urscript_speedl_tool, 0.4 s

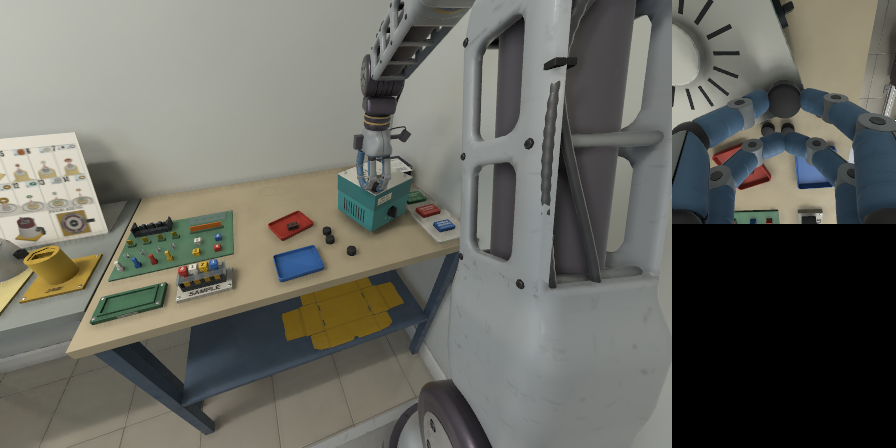R 93 330 582, 0 100 0, 30 0 -95, 21, tips 18 -18 146, 18 19 147, -18 6 142, -18 -5 142. Base. Head -19 39. Camera 502, 0 63 78, 100 0 0

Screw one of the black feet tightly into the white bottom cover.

speedl(in_tool([-0.002, 0.002, 0.001, 0.00, 0.00, -0.02]), a=5)
rq_move(227)
set_thumb([0.000, -0.048, 0.020])
set_index([0.000, 0.067, 0.031])
set_middle([0.000, 0.034, 0.014])
set_ring([0.000, -0.034, 0.014])
set_base([0.000, 0.000, 0.000])
set_head([0.00, 0.00])
